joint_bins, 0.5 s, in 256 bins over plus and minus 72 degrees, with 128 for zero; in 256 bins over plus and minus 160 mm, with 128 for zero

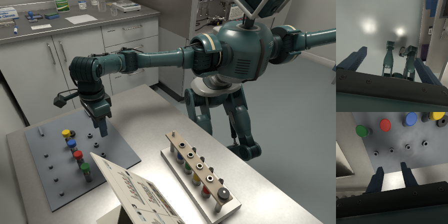R joints 92 100 -70 75 83 -112 44, 256 -680 141, 0 -1 -100, -94 -33 1, 40. L joints 120 41 -79 100 -60 115 -112, 377 177 290, 0 0 -100, 0 -100 0, 110. Torso joints 259. Base. Camera 775 -654 606, -72 28 -63, 35 94 3

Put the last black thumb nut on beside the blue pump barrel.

123 137 130 101 121 135 72 93 128 128 128 128 128 128 128 255 127 128 128 128
